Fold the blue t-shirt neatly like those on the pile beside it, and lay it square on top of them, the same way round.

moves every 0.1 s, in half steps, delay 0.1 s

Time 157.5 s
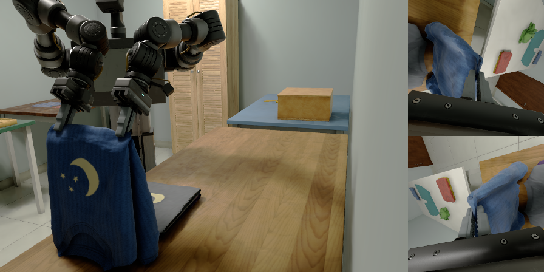C515 R406553467478579444529561574008e375466529 L450553450478579443471439426005e504490536

R518512547503500499500 L518512547503500499500
R518508549504500498500 L519508548503500499500
R518506549 L519506548503500499500
R518508549503500499500 L518506549504500498500
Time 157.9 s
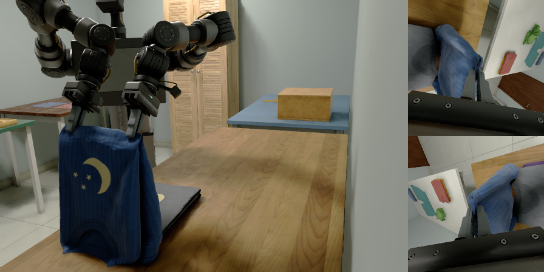C515 R410556477479581445530559575008e377466530 L454556459478580445471440425005e513490539

R517512548504500500500 L518510547504498498500
R517514544506500499500e518496509 L517514544504500498500
R517520541506500499500 L517520541506500499500
R515524540 L516524538
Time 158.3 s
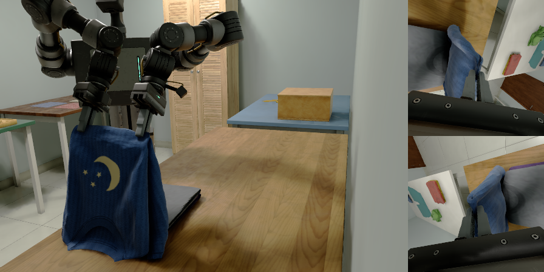C515 R414558486479582447530557577008e380465532 L458558469480582447470443424005e520490542

R513530539504500498500 L516530538504500500500
R514532537506500499500 L514534537504500498500
R515536536506500499500 L515536536506500499500e515508507
R514538535506500499500 L514538535506500499500
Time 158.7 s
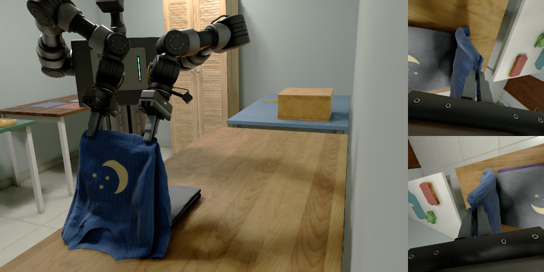C515 R417565495480584450530554579008e384467532 L461565477480584449469445422005e525493544

R512538534504500498500 L514538535506500499500
R513540536506500499500 L514540537507498497500
R514540537506498499500 L514538535
R514536535507500497500 L514538535506500499500
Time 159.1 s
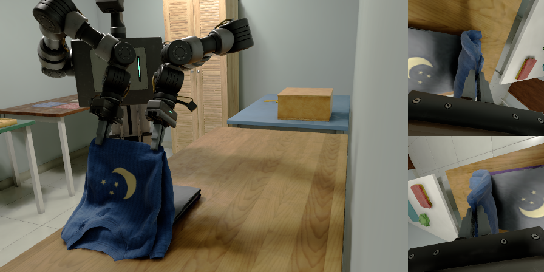C515 R420573502481586453531551580008e388472531 L465573484482586453469449420005e529495546

R514536535507500497500 L515536536507500497500
R513534536506500499500 L514534535507500497500
R514534537506500499500 L513534536507500497500
R514534537507500497500 L514536537507500497500
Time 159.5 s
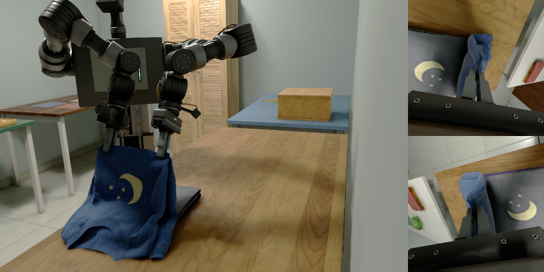C515 R423581509482588456532547582008e392478530 L467581491483588456468453418005e532499547

R514536537508500495500 L515534536507500497500
R514536535508500495500 L515534536508500498500
R512534534508500498500 L514534535509500496500
R512532534508500498500 L513534532509500496500e505506503
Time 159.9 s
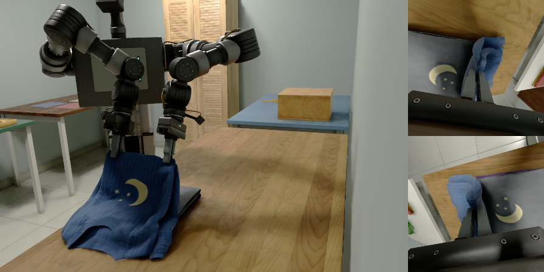C515 R426588516485591461533542584008e395483530 L471588499484591461467458416005e534503548

R511530531507500497500 L512530529507500497500e505506503
R510526525507500497500 L509526527507500497500
R508522521 L508522524507498497500
R506520520506500499500 L507520519
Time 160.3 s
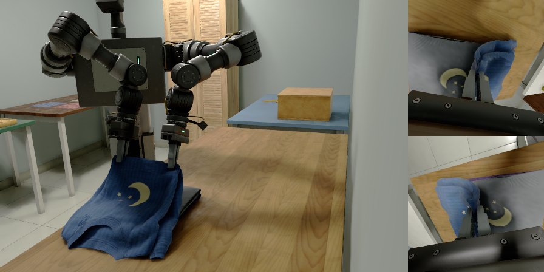C515 R428594522486593466534537586008e397488530 L473594505486593465466463414005e535505549

R506514516e498524492 L506516516504500498500
R506510513504500498500e493526489 L504512512
R502508508 L502506508503500499500
R500506504 L501504506
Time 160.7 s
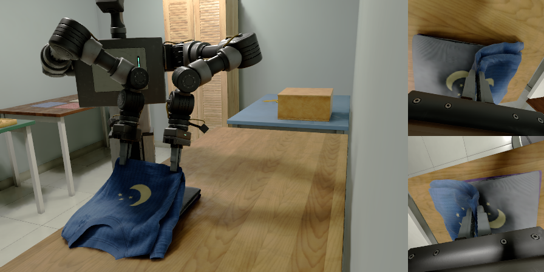C515 R430597526487594468534535587008e397493528 L474598508487594467466465413005e536507549

hold
hold
hold
hold
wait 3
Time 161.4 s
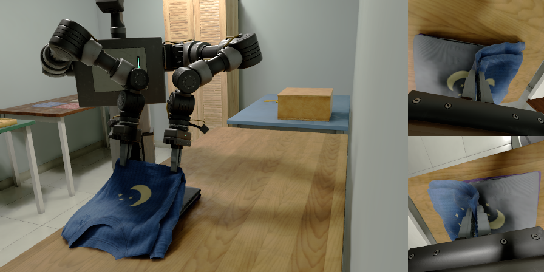C515 R430598526487594468534535587008e397494528 L475598508487594468466465413005e536507549

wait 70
R503504507 L501504506501500498500
R505508510501498498500 L502508511
R509518520504498498500 L507518519504500498500
R511526528506500499500 L510526525506500499500
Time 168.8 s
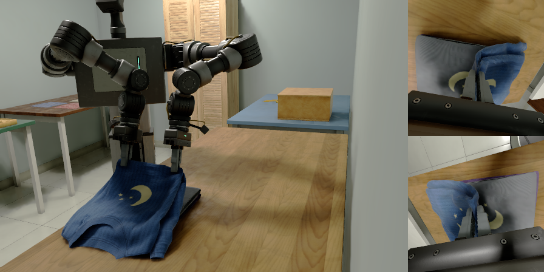C515 R430599527488594468534534588008e398494528 L475599510488594468466466413005e536508549

R512530534506500499500 L513532532506500499500
R514530535504500498500 L515530533506500499500
R515532536507500497500 L515530536506500499500
R515532536507500497500 L513532536507500497500
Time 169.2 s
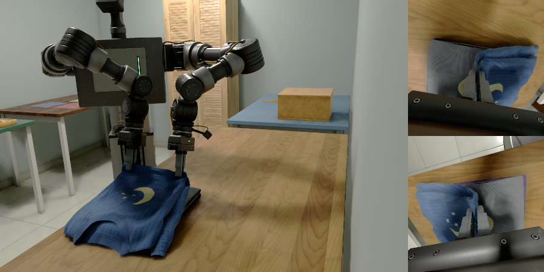C515 R433606534489595472534530589008e401500529 L478606516489595472465470411005e538512550

R513532536507500497500 L513532536507500497500
R511530535506500499500e507542500 L515532536507500497500
R513530536506500499500e502554497 L515530536507500497500
R515530536507500497500e503560499 L515530536507500497500
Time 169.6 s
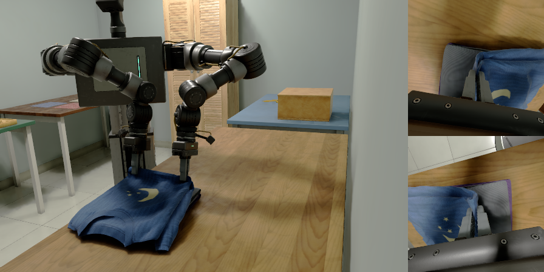C515 R436612541490597476535526590008e404507530 L481612523490597476465474410005e540516552

R515530536507500497500e500558500 L514530535507500497500
R511526531507500497500e499552502 L513526532507500497500e504514505
R508518524e499540502 L510520525e502506504
R506510516e499522502 L506512516504500498500
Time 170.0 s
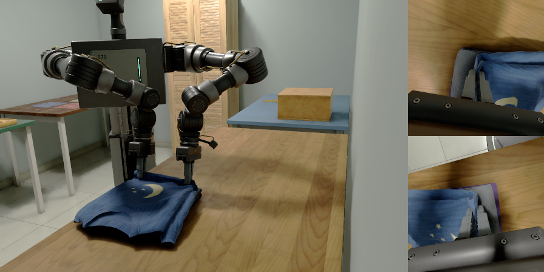C515 R439618548492598480535521591008e404519530 L484618530492598480464478409005e542520554

R504508509501500498500
hold
hold
hold
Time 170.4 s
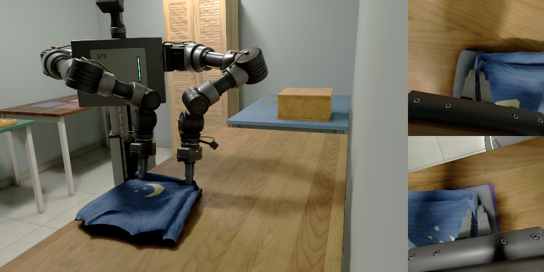C515 R440619549493598480536521591008e404522531 L484619531493598481464480409005e542520554

hold
hold
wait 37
R502498508502500501516e501512503 L502500508500500500519
R504498512e499520502 L505498515
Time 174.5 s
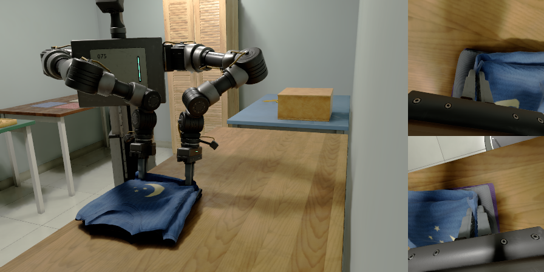C515 R440619549493598480536521591008e404522531 L484619531493598481464479409005e542520554

R504500512 L506500513
R503500507501500498500 L503500507503500499500
R503498507504500498500 L501498506506500499500
R502498508507500497500e493488493 L502496511508500498500
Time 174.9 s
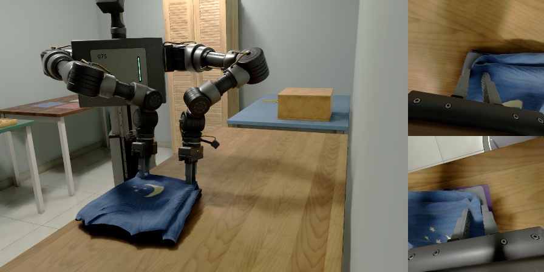C515 R441619551493598482536520591024e404525531 L485619534493598482464481409024e543520555

R505496515512500496500e494484494 L505494515510500495500
R505492518512500496500e489484491 L507492519513500494500
R505488518515500495500e484488488 L507488519515500495500
R505482518518500495500e477490483 L505480518515500495500
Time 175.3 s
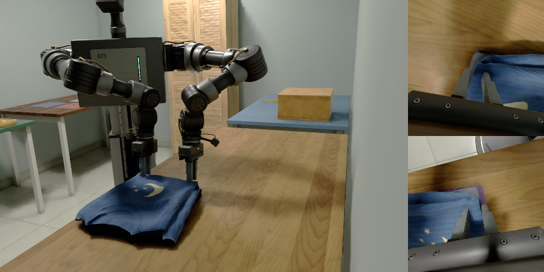C515 R442618555496599489536512593024e403522530 L486618537496599490463489408024e541518553

R506466513515500495500e477484483 L505464515513500494500
R504454512510500495500e482470487 L502450511512500496500
R501450506507500497500e489454491 L502448504
R497452501506500499500e490444494 L502452497504500498500e499476502
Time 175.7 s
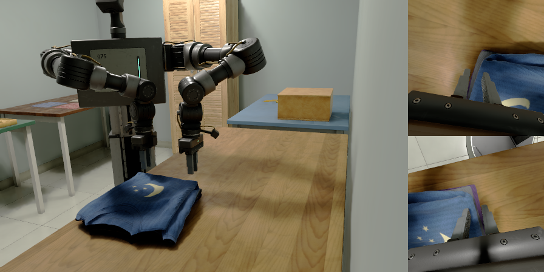C515 R443610557499600499536501593024e399518527 L487610540499600499463498407024e540512552

R492456490e485450490 L501458484e492468497
R485460479 L499462471e489464495
R479462470 L496462457e487462494
R473464464 L494466454
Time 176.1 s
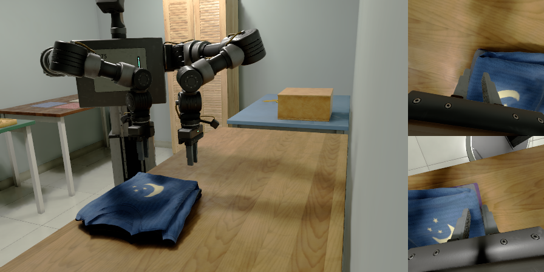C515 R441601555500600500536500593024e395508525 L488601536500600500463500407024e539504552

R472466459 L495466447
R471470456e459458486 L496472446
R470474455e460450489 L498474444
R471476456e461460490 L496476446
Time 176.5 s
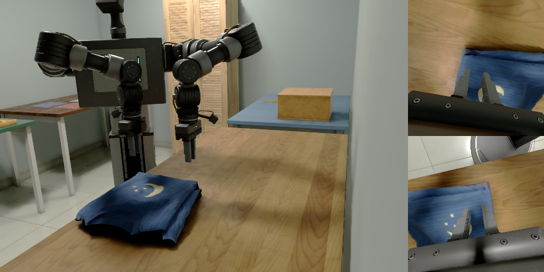C515 R435594546500600500536500593024e387501521 L486594524500600500463500407024e536499550

R474480460e461474490 L494480449
R475482458 L493482451
R475484458 L493484451
R475484458 L493482451
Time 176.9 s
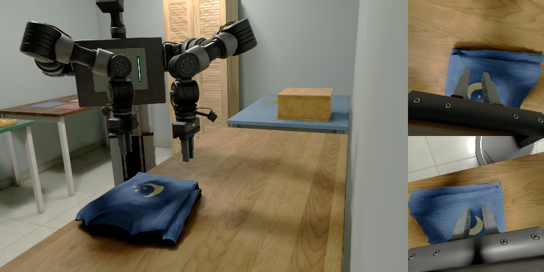C515 R429590537500600501536499593024e379494519 L485590514500600500463500407024e531496547

R475484458 L493484451
R473486457 L493486451
R474488455 L493488448
R474490455 L493490448
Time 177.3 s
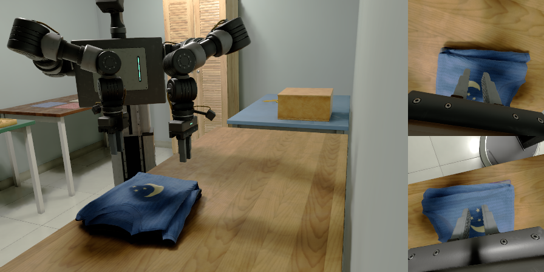C515 R423587528500600501536500593024e371492518 L484587503500600500463500407024e525495544

R476492459 L492494452
R479494466 L492496460
R483496470 L495496466
R486498477 L497496475
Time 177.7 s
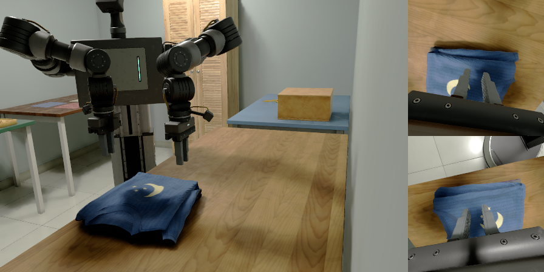C515 R419586520500600501536499593024e364491517 L482586494500600500463500407024e518495540

R491500485 L497498482
R495500492 L498500489
R498500496
hold
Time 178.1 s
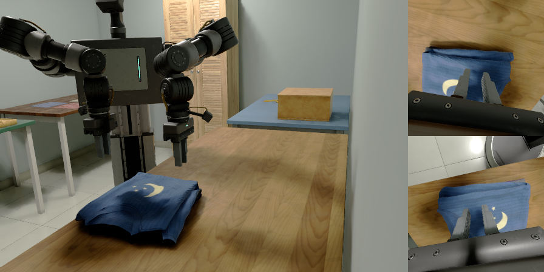C515 R417586517500600501536500593024e362490516 L482586490500600500463500407024e514495538

hold
hold
R496504500500500500514 L500504496500498500514
R492510497500502500529 L504510490500498500529
R483520494 L507520481500496500500
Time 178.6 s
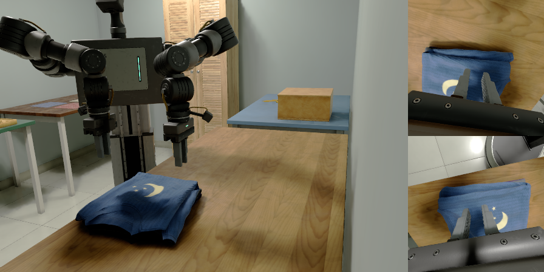C515 R417586517500600500536500593024e361491516 L482586490500600500464500407025e514496538

R475530494500502500536 L510530473500494500527
R469540492500502500500 L511540467500492500500
R468548491500504500522 L514546464500490500515
R469550490 L514548466500490500500
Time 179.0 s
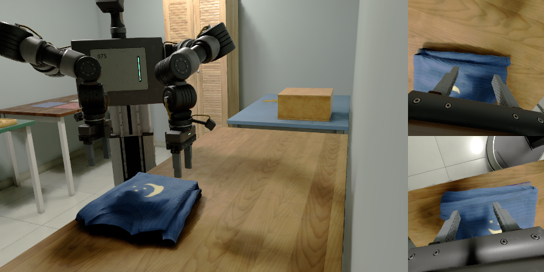C515 R412592515500600501538500593066e358495515 L484592485500600500467500405067e510501536

R472550492498504499515 L512548470500490500515
R477550495 L510550473500490500500
R479550496500504500515e490532496 L509552478498490499514
R483550497e495530497 L506552483498492499500
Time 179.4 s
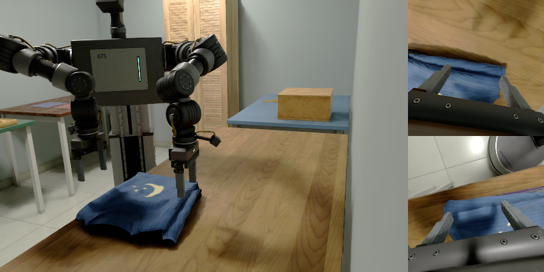C515 R406603514500600500540500592095e353503513 L486602478499600501475501403096e504510533

R488552497500502500500 L504552486500494500500
R491554499 L503552488500496500500
R491554499500502500500 L502554489
R494554498 L503556492
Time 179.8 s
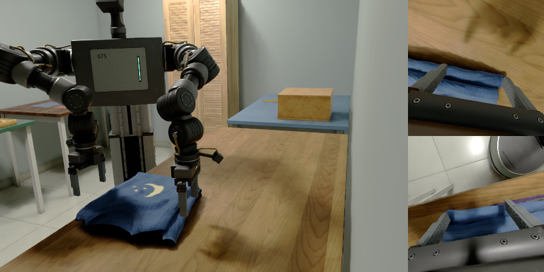C515 R403614513500600500542500591110e353510513 L487613475499600501479500402109e497520531

R494554498 L501558491
R496550500498502499500 L502554494498498499500e466548502
R497544501 L500548496e468546506
R499532502 L501532498e476534504
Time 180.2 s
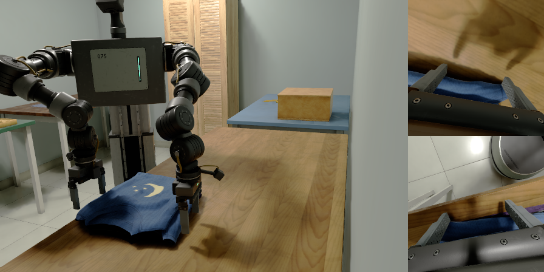C515 R402625513500600500543500590110e353519513 L488625473500600500480500402109e489530531

R500520500 L498520499500500500500e483520504
R500508500 Le493508500
hold
hold
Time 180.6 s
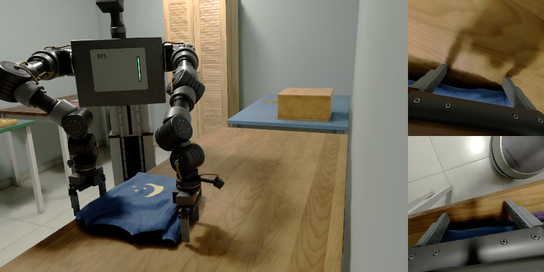C515 R402630513500600500543500590110e353523513 L488630473500600500480500402109e485536532

hold
L499500502
R503500499 L498500503
R506498499 L495498504500502500500
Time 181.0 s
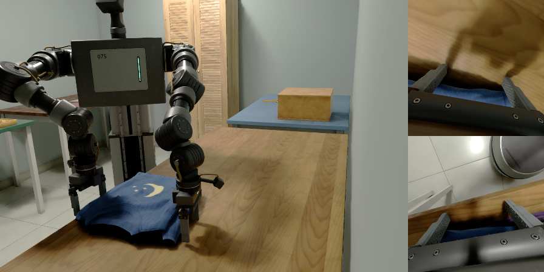C515 R401630513500600500543500590110e353523513 L487630473500600500480500402109e485536532

R508498498500498500500 L492496505500504500500
R511496498 L490494505500504500500
R512494496500498500500 L489492507500506500500
R512494496 L487492509500506500500
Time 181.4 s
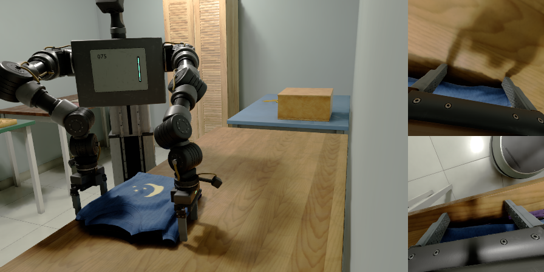C515 R403630512500600500542500591110e355523513 L486630474500600500478500402109e487534532

R512494496502498501500 L487494509500506500500
R512494496 L489494507500506500500
R512492496500498500500 L490490505500506500500
R509492496 L487490506500504500500
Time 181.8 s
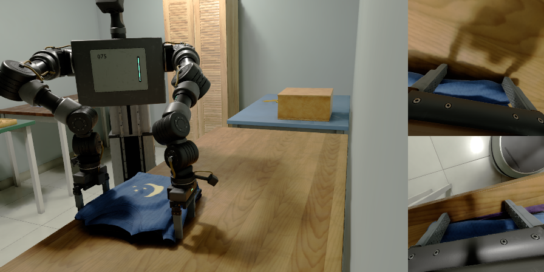C515 R406628511500600501541500591110e357522513 L483628475500600500474500403109e490531532

R509492496500498500500 L487492506500504500500
R509492496500498500500 L489492507500506500500
R511492498 L490490505500506500500
R511490498500498500500 L490490505500506500500
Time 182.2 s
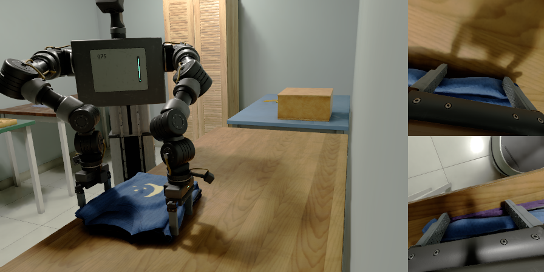C515 R408627511500600501540500592110e359521513 L481626477500600500470500405109e492528531

R509490496 L489490507502506501500
R507490497500498500500 L491490506
R506492499 L492492505500504500500
R506494499 L493494503
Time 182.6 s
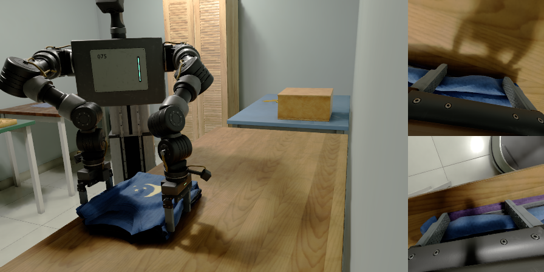C515 R410625510500600501539500592110e361520514 L479624478500600500467500406109e493526531

hold
L497496501
hold
hold
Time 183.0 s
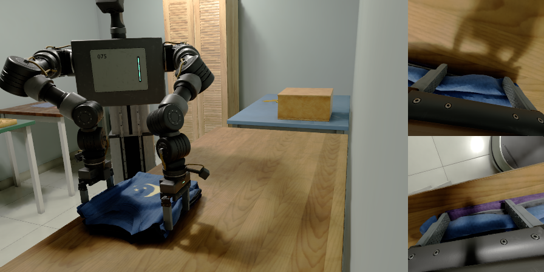C515 R410624510500600501539500592110e361519514 L478624478500600500466500406109e493525531

hold
hold
R500498500500498500500
hold
hold
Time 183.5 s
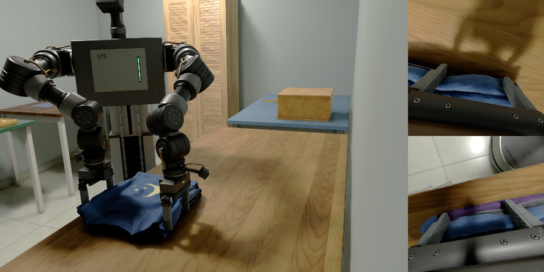C515 R410624510500600500538500592110e361519514 L478623478500600500466500406109e493525531

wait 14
R499496502 L502496501500502500500
R496492502 L503492499
R493482503498500499500 L507484497
R493474503 L507476497
R493466503 L508468498
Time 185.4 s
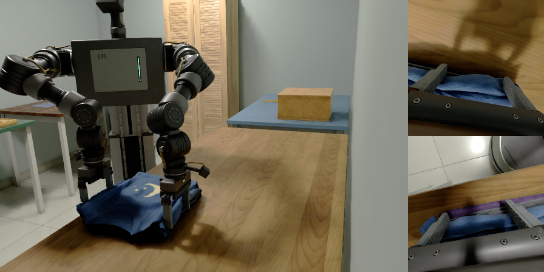C515 R410622510500600500538500593110e360517513 L479622478500600500465500406109e494523531

R495460504 L507462500499502502500
R500454504 L506458502
R501454506e497460501 L504456505
R501454506 L506456506500502500500
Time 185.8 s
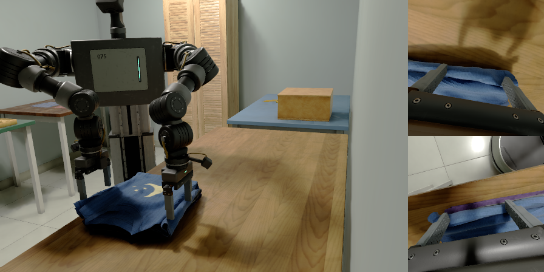C515 R409614511500600500538500593110e358512513 L480614477500600499464499407109e498518531

R501454506 L505456508
R503456507 L505458508
R506456506 L505458508
R508458505500498500500 L504458509
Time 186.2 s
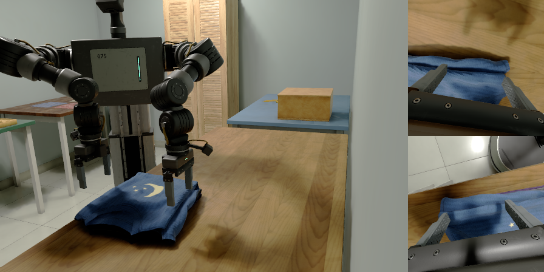C515 R409604512500600500538500593110e357504513 L481605479500600499463499407109e502511532

R513458506 L501458513
R517460503 L502458515
R519460503 L502458515
R524460503 L501460517
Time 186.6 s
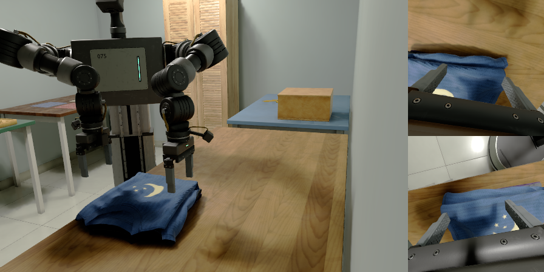C515 R412596513500600500537500593110e358498514 L482596481500600499463499407109e506504534

R528460501 L500460519
R531462500500498500500 L499462521
R532464501 L499462521
R528470501 L497468519
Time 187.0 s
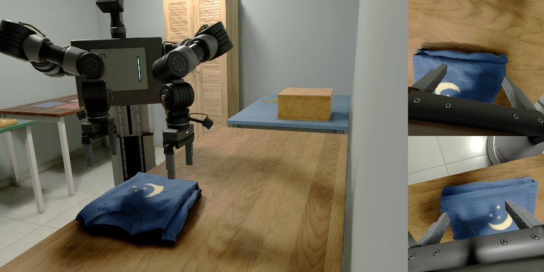C515 R417587513500600500537500593110e362492516 L482588485500600499463499407109e510498536

R525476502 L498474518
R516484501 L499484513
R510490499 L498490506
L499494502
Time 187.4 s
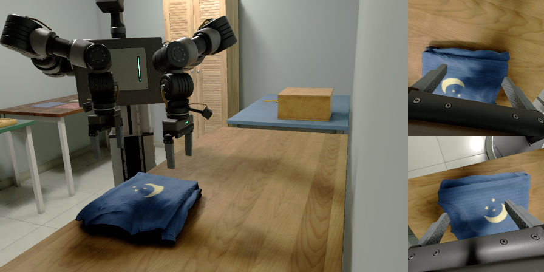C515 R423582513500600500536500593110e366489517 L481583489500600499463499407109e513494538

R502498501
hold
hold
R500500500 B501500500
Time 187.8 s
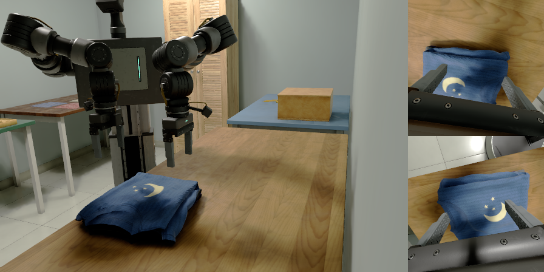C515 R423581513500600500536500593110e367489518 L481582489500600499463499407109e513494538

B509500502
B523500506
B538500504
B548499501
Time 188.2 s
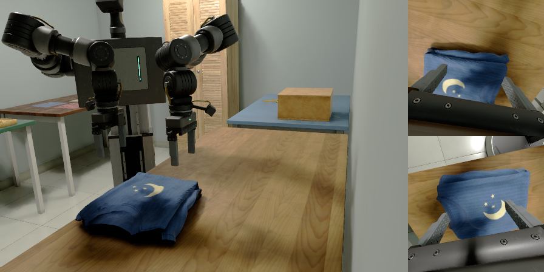C515 R427581510501600499534501594110e370489512 L485581488500600499466499406109e517494537

B552499503
B548499504
B537499503
B522499501
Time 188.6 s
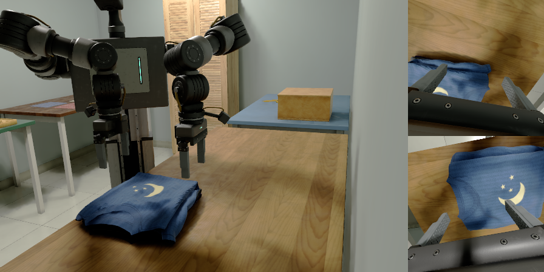C515 R433582488500600500532500595110e377489491 L493583467500600500468500405109e522494519

hold
hold
hold
hold
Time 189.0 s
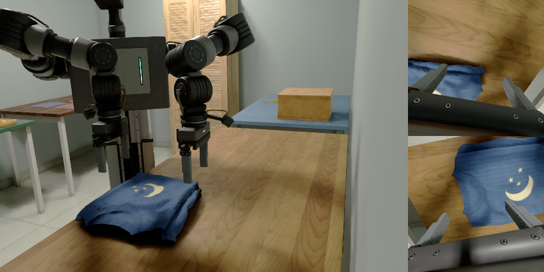C515 R434582484500600500532500595110e377489486 L493582462499600500468500405109e523494513

hold
hold
hold
hold
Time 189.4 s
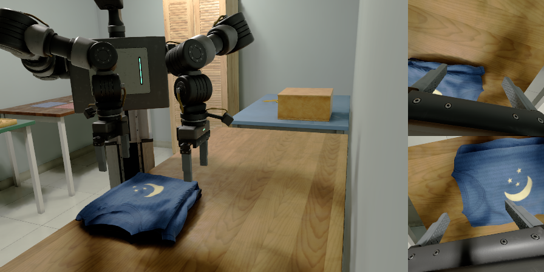C515 R435582484500600500532500595110e378489486 L494582462499600500468500405109e523494514

hold
hold
R505504496501514498500 B500500500
R510508495501530498500 L501502498
